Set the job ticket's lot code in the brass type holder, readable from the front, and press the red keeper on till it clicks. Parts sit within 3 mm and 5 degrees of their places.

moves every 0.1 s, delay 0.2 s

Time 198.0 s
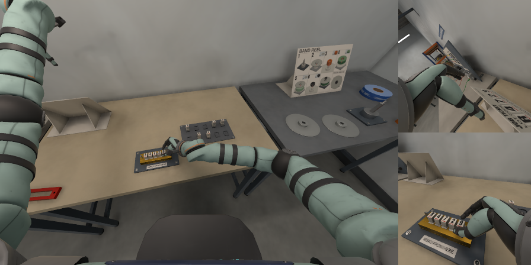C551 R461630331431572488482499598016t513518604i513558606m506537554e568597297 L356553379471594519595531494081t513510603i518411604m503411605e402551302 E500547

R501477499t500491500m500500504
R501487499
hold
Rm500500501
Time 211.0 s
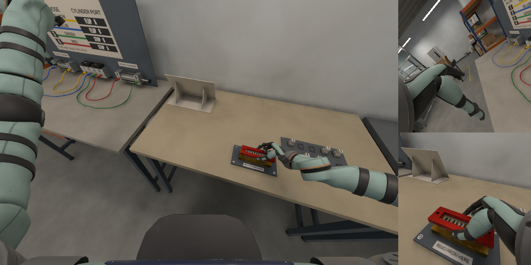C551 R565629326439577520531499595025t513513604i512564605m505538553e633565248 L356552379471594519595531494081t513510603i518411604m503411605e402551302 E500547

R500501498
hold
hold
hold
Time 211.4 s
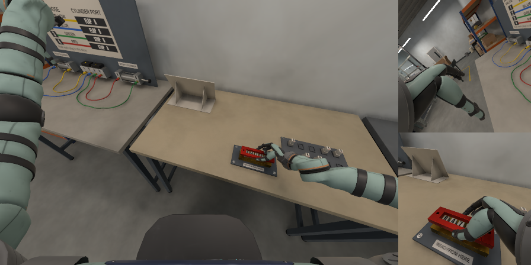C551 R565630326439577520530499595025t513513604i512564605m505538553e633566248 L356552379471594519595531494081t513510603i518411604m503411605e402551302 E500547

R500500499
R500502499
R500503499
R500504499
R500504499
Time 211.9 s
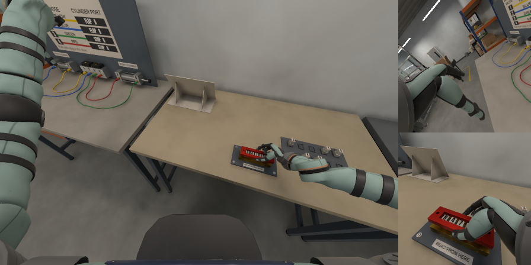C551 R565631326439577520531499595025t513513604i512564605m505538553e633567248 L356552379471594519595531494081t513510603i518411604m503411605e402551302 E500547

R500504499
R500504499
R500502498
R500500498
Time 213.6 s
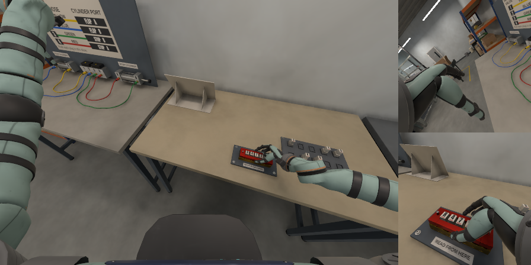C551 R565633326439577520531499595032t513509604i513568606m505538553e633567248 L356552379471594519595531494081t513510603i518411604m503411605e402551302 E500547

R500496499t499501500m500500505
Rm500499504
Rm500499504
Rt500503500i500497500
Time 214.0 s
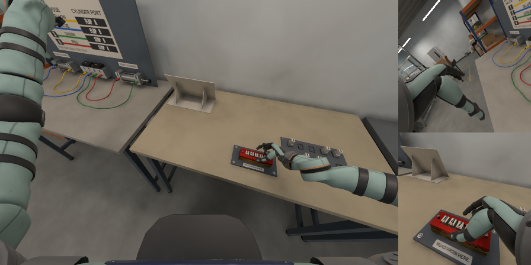C551 R565630326439577519531500595031t513509604i513569606m505537559e633564249 L356552379471594519595531494081t513510603i518411604m503411605e402551302 E500547

R500499499t500508500i500492500
R500500499t500502500i500497500
Rt500506499i500495499m500500499
R500500499t500501500i500497500m500501500
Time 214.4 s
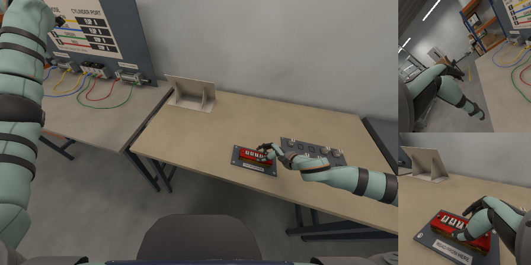C551 R565630326439577519531500595024t513514605i513564606m505536562e633564249 L356552379471594519595531494081t513510603i518411604m503411605e402551302 E500547

Rt500504500i500495500m499500500
Rt500504500i500496500m500500501
R500500499t500504500
Rt500499500i500499500
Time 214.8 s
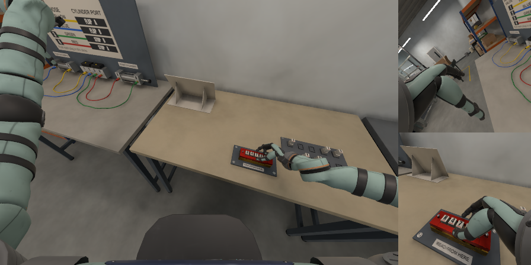C551 R566630326439577519530500595020t513516604i513561605m505537562e633565249 L356552379471594519595531494081t513510603i518411604m503411605e402551302 E500547

R500501499t500503499i500495499m500500499
R500501499t500501500i500499500m500500499
R500502499t500502500i500498500
R500503499t500505499i500495499m500500499
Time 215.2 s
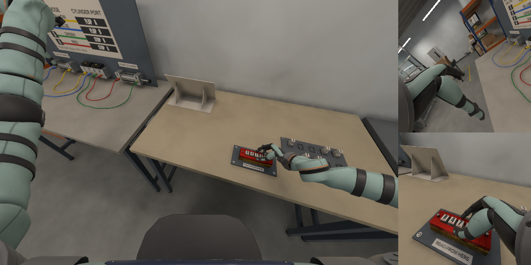C551 R566631326439577519531500595014t513519604i513556605m505536562e633566249 L356552379471594519595531494081t513510603i518411604m503411605e402551302 E500547

R500503499t500499500i500501500m500500501
R500505499t499504500i500497500m499500500
R500506499t500507499i501494499m500500498
R499508499t500510498i501491498
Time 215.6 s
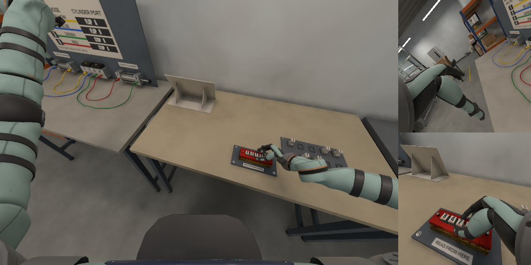C551 R566632326439577520530500595012t514521604i513555605m505536562e633567249 L356552379471594519595531494081t513510603i518411604m503411605e402551303 E500547

R499510499t499509498i500492498m500500497
R499511498t498504499i500496499m500500497
R498512497t497500500i499497500
R500499500500500500500t497499500i499498500m500500497
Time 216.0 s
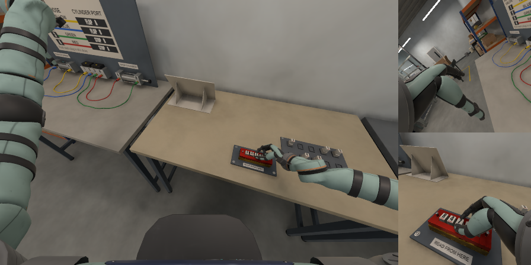C551 R566633327439576521530499595007t516526603i514553604m505536559e633568249 L356553380471594519595531494081t513510603i518411604m503411605e402551303 E500547

Ri498498500
Rm500501500
Rt499501500
Rm500500501
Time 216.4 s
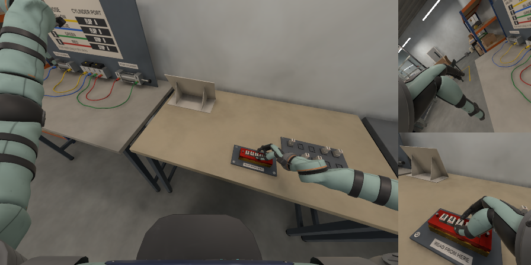C551 R566632326439576521530498595008t514524603i513552604m505536556e633568248 L356552379471594519595531494081t513510603i518411604m503411605e402551303 E500547

hold
R500498499
R501490499t499500500
R501481499t500499500i500501500
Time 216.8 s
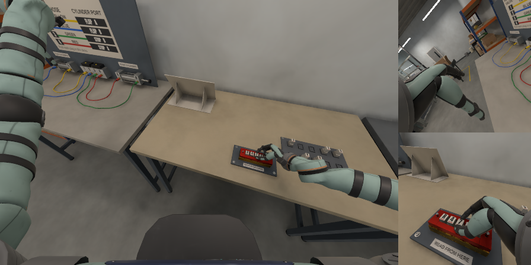C551 R566632326439576521530499595008t514524603i513553605m505537557e633568248 L356552379471594519595531494081t513510603i518411604m503411605e402551302 E500547

R501472498t500496500i500505500m500500501
R504468497t500490501i500511501m500500502
R514467494499500499500t500484501i500516501m500500504
R525469490499500497500t500481501i500519501m500500504
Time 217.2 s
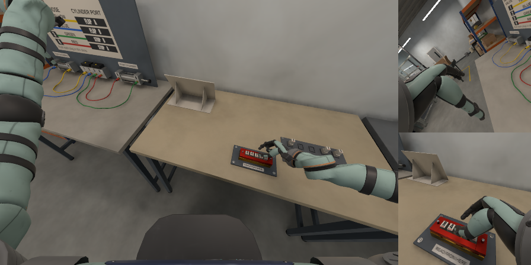C551 R566623326439577521531499595012t514522604i513555605m505537557e634561248 L356552379471594519595531494081t513510603i518411604m503411605e402551302 E500547

R534472487498500497500t499481500i500519500m500500503
R539475485498500497500i500513500
R539477485498500496500m500500501
R535480486498500496500
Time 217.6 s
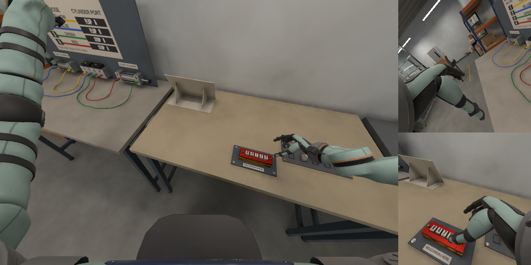C551 R579611322442579519531500595044t513500605i513579606m505536562e634540242 L356552379471594519595531494081t513510603i518411604m503411605e402551302 E500547

R527485489
R518490492499500499500
R509495495
hold
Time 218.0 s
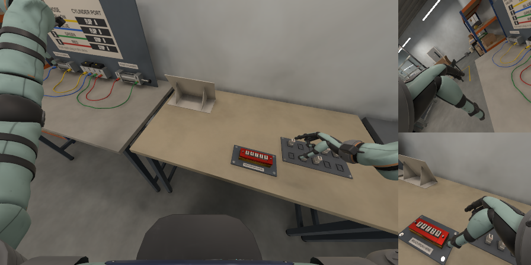C551 R592604317446582518531500595051t513496604i513582606m505536562e628522234 L356552379471594519595531494081t513510603i518411604m503411605e402551302 E500547

hold
hold
hold
hold
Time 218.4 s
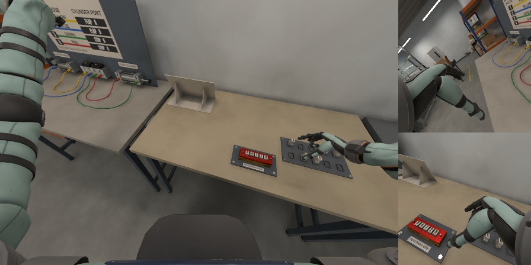C551 R594603317446582517531501595051t513496604i513582606m505536562e627520233 L356552379471594519595531494081t513510603i518411604m503411605e402551302 E500547

hold
R500499498
hold
hold
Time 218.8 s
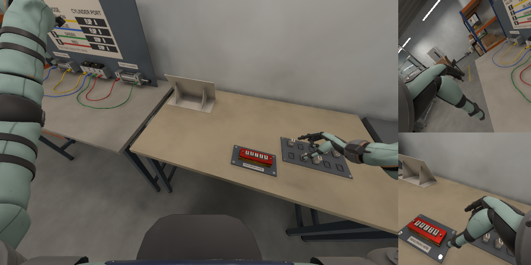C551 R594603317446582517531501595051t513496604i513582606m505536562e627520233 L356552379471594519595531494081t513510603i518411604m503411605e402551302 E500547

hold
hold
hold
hold
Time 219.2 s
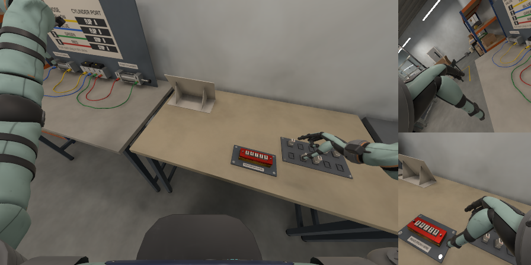C551 R594603317446582517531501595051t513496604i513582606m505536562e627520233 L356552379471594519595531494081t513510603i518411604m503411605e402551302 E500547

done
